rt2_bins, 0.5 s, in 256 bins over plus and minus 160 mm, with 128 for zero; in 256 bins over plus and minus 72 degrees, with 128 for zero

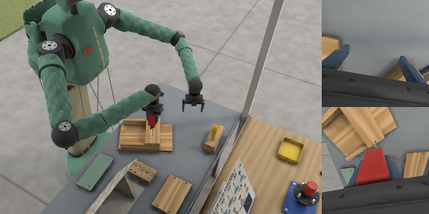R 641 -128 294, 0 1 -100, 99 15 0, 42. L 749 204 132, 0 0 -100, 88 48 0, 110. Base. Camera 1258 -1174 1612, -34 62 -71, 87 49 2

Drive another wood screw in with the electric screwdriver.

0 128 127 128 128 128 128 181 128 127 127 128 128 128 0 128 128 128
